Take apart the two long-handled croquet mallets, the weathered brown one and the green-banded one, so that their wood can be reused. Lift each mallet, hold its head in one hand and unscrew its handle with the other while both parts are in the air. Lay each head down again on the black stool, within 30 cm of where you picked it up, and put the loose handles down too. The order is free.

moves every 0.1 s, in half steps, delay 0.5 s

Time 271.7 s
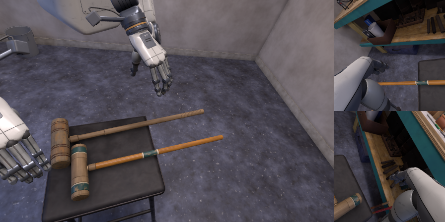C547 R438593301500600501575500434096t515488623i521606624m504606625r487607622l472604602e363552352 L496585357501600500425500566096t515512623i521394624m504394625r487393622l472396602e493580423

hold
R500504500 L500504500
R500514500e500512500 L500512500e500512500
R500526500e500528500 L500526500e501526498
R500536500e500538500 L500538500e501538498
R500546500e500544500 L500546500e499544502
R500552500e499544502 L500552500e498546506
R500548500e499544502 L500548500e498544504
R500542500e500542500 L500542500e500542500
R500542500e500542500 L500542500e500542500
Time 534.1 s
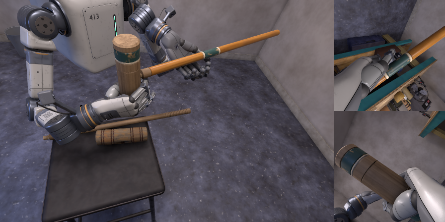C547 R491572346540473588588484455004t516537621i521563623m504547623r487555621l472585610e407623355 L537559359575464444461408507000t564405580i523420605m504416611r487422606l468431591e509606415

L498496506468502479500
L497498503468502479500
L497504503469502481500
L497512503469500481500e492518525
L496520502468500479500
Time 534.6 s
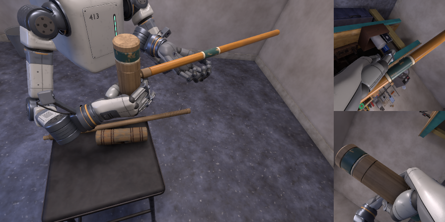C547 R491572346540473588588484455004t516537621i521563623m504547623r487555621l472585610e407623355 L536558361564436458445423533000t564405580i523420605m504416611r487422606l468431591e514611428

L494528498468502479500
L494534498469502481500
L494538498471502482500
L491548498471502482500
L490552505471504485500
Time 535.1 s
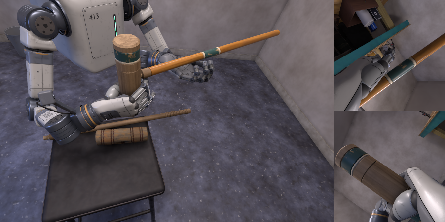C547 R491572346540473588588484455004t516537621i521563623m504547623r487555621l472585610e407623355 L534558363549415480432448553000t564405580i523420605m504416611r487422606l468431591e515615436

L490550520473508492500
L491540540476514500500
L490530563478520507500
L490522577478524513500
L492516581477526514500e513500573
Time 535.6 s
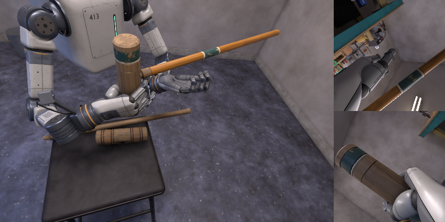C547 R491572346540473588588484455004t516537621i521563623m504547623r487555621l472585610e407623355 L532569363532405504427478565000t564405580i523420605m504416611r487422606l468431591e513617437

L495514575478528515500e515494570
L499514555478528515500e512492559
L505512537480528517500
L511508518481528515500
L514508505483530517500
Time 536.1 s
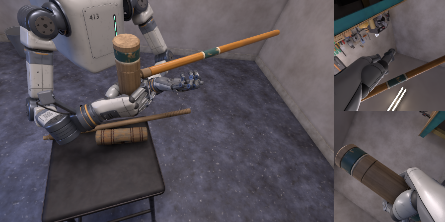C547 R491572346540473588588484455004t516537621i521563623m504547623r487555621l472585610e407623355 L529578379538409518440491579000t564405580i523420605m504416611r487422606l468431591e512619448

L517508499483530517500
L514506499484530515500
L514506499484530515500
L515506498484530515500
L515506498484532515500
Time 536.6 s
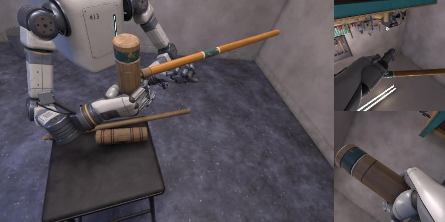C547 R491572346540473588588484455004t516537621i521563623m504547623r487555621l472585610e407623355 L531581390557420521465500594000t564405580i523420605m504416611r487422606l468431591e515617462

L515506498482532514500
L514506496484532512500
L514506496485532514500
L514506496485532514500e520472520
L514506496485532514500
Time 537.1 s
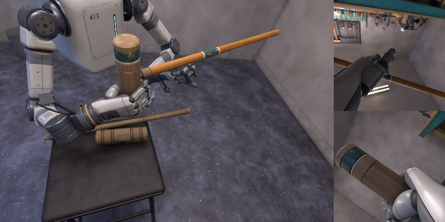C547 R491572346540473588588484455004t516537621i521563623m504547623r487555621l472585610e407623355 L536584389573433513492511599000t564405580i523420605m504416611r487422606l468431591e519613468

L514508496485532514500
L512506495485534514500
L512506495487534512500
L511506494487534512500
Rt502515494i500494499 L511506494485534511500
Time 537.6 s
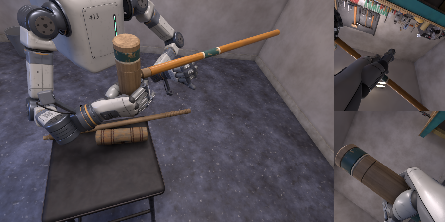C547 R491572346540473588588484455004t516537621i521563623m504547623r487555621l472585610e407623355 L540586387582443498520526594000t564405580i523420605m504416611r487422606l468431591e523607474

L511504494485534511500
L511504494488532511500
L511504494489528509500
L507504495491522508500
L505502497495516506500
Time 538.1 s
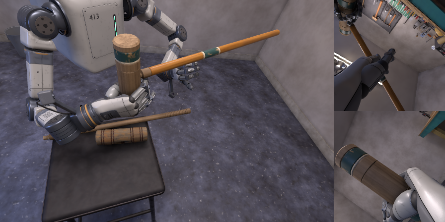C547 R491572346540473588588484455004t516537621i521563623m504547623r487555621l472585610e407623355 L544588385585452478544541580000t564405580i523420605m504416611r487422606l468431591e526601479

L501500499497508503500
hold
L500500500
hold
hold
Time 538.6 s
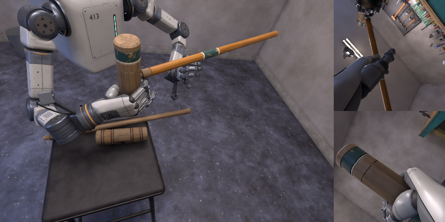C547 R491572346540473588588484455003t517538620i520563623m504547623r487555621l472585610e407623355 L546589383581456461559552562000t564405580i523420605m504416611r487422606l468431591e528597480

Rt500514495 Lt507509506i500497507m500499501
Lt512537524i499489516m500496504r500496504l500498503
Lt495568540i499480519m500486511r500487511l502490511
Lt457588538i499476510m500484511r500478514l503476514
Lt446573521i499491504m500484508r500481510l502466505
Lt458542505i499498500r500485504l502476499
Lt482520496i499500500m500495501l501490497
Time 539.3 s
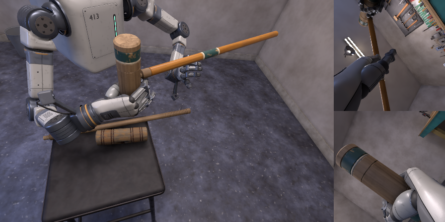C547 R491572346540473588588484455003t517538620i520563623m504547623r487555621l472585610e407623355 L546589383580456460559553560000t568409583i523418609m504416612r487422606l468431591e529597480

Lt492508498m500498501
Lt493504499l501500500
hold
hold
L501500499499504501500t499493502i500510502m500508500r500508500l501505503
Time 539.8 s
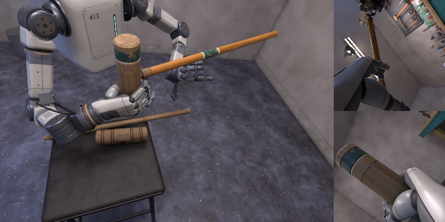C547 R491572346540473588588484455003t517538620i520563623m504547623r487555621l472585610e407623355 L546589383580456460559553560096t523507625i521396625m504395625r487395621l470395602e529597480

Rt499514495 L503500497496512504500t500486502i500516502m500512500r500513500l501510505
L505502497493520505500t500487501i500514501m500511500r500512500l500510505
L507502495489528506500t500490500i500510500m500511500r500512500l500510504
L507502493488532508500t500492499i500509499m500512500r500513500l500511502
L507502493489534509500t500490500i500510500m500512500r500512500l500511501
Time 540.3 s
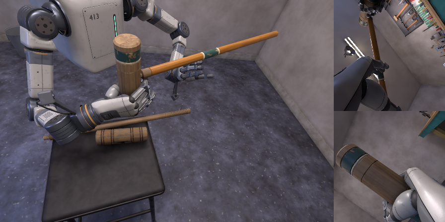C547 R491572346540473588588484455003t517538620i520563623m504547623r487555621l472585610e407623355 L546589383580456460559554560096t515512623i521394624m504393626r487393621l472397603e529597480

L508502494489536509500t500489500i500510500m500512500r500511500
L507502493489536509500t500490500i500505500m500505500r500505500l500504500
L507502493488536508500t500497500i500504500m500505500r500504500l500503500
L505500494488536508500t500497500
L505498494488536508500i500503500
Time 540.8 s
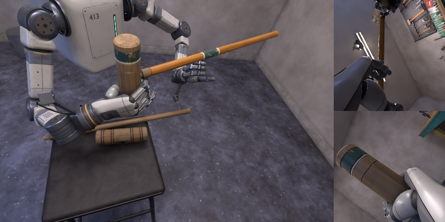C547 R491572346540473588588484455003t516538620i520563623m504547623r487555621l472585610e407623355 L547590381572457445568561540065t515494625i521415625m504413626r487414621l473414610e530595479

L504496496488534508500t501490498i500506499m500503499
L503486500484530509500t500499500i501500500m500501500
L502476507480526514500i500498500
L499462513475522516500
L498456517471518517500
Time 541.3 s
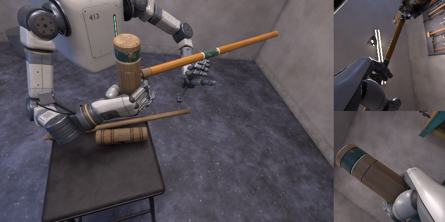C547 R491572346540473588588484455003t516538620i520563623m504547623r487555621l472585610e407623355 L548590378553455428572569509046t515484625i521424626m504423626r487423621l472421609e532595474

L497454519470516519500
L496454520471516517500e504498490
L495454517473516516500
L497458516475516516500
L497468513481512512500
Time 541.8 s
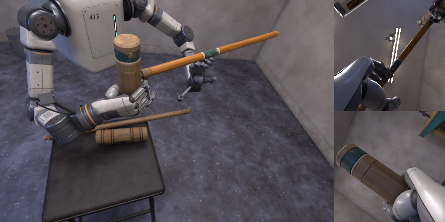C547 R491572346540473588588484455003t516538620i520563623m504547623r487555621l472585610e407623355 L548584380540446426562575479043t515482625i521424625m504424626r487423621l472421609e533596467

L498480509488506508500
L499490504492502503500
hold
L500500500500500500500
hold
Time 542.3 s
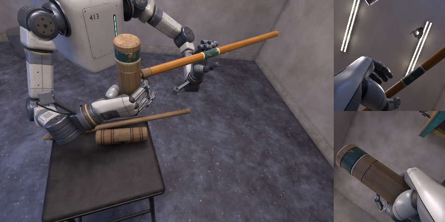C547 R491572346540473588588484455003t516538620i520563623m504547623r487555621l472585610e407623355 L547572385539435435545575452044t515483625i521424625m504424626r487423621l472421609e533597465

L501500499
L504496493
L508490485500502500500
L513484479
L516484476499502501500
L513484479
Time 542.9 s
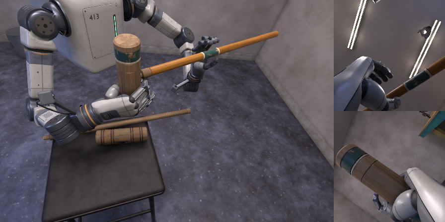C547 R491572346540473588588484455003t516538620i520563623m504547623r487555621l472585610e407623355 L547570385539433437542574447044t515483625i521424625m504424626r487423621l472421609e533597464

L509488484
L505492491
Rt499513496
L500500500
hold
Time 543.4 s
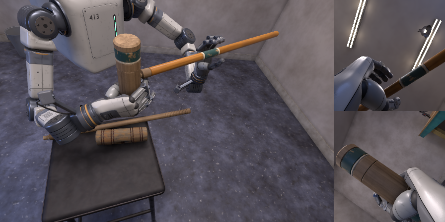C547 R491572346540473588588484455003t516538620i520563623m504547623r487555621l472585610e407623355 L550567381538433437541574446044t515483625i521424625m504424626r487423621l472421609e534597460

Rt499515495 Lt500494500i500505500m500505500r500505500l500505500
hold
Li500505500m500506500r500505500l500505500
Lt500495500i500505500m500506500r500505500l500505500
Lt500495500i500505500m500506500r500505500l500505500
Lt500495500i500505500m500506500r500505500l500505500
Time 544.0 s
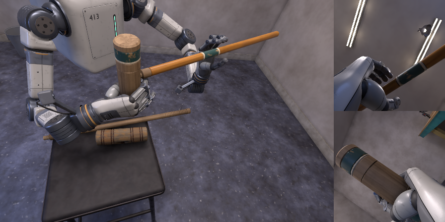C547 R491572346540473588588484455004t515537621i520563623m504547623r487555621l472585610e407623355 L551565379539433437541574446043t515483625i521424625m504424626r487423621l472421609e534596458

Lt500495500i500505500m500506500r500505500l500505500
Lt500495500i500505500m500506500r500505500l500505500
Lt500495500i500505500m500501500r500505500l500505500
Lt500498499i500501500m500502499r500507500l501507500
Lt500493498i500502499m500503498
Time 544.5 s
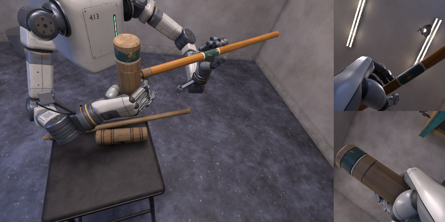C547 R491572346540473588588484455004t515537621i520563623m504547623r487555621l472585610e407623355 L551565379539433437541574446026t515474625i521433625m504433626r487432621l472430609e534596458

Lt501489496i500505498m500505498r501502499
Lt501485496i500506498r501502499l500501500
R500498500501498496500 Lt501486496
Lr500502499
hold
